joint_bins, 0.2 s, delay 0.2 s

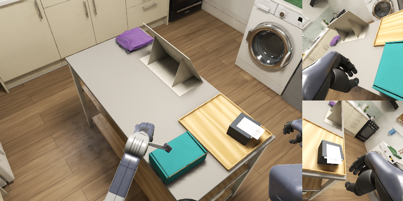R joints 80 96 -106 110 66 -29 34, 498 -305 190, 17 4 -98, 96 21 17, 26, tips 15 26 125, 21 68 126, 4 67 125, -12 68 122, -27 70 109. L joints 80 61 -80 111 54 -62 13, 499 295 193, 17 -3 -98, -96 20 -17, 10, tips 15 -34 124, 21 -59 125, 4 -59 125, -13 -60 122, -28 -62 109. Torso joints 604. Base. Camera -69 298 1111, 65 -1 -76, -3 -100 0

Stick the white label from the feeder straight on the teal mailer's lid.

132 122 124 125 129 143 116 69 128 128 128 128 128 128 128 128 128 128 128 128 128 128 128 128 128 128 128 128 128 129 24 128 128 128 128 128 128 128 128 128 128 128 128 128 128 128 128 128 128 128
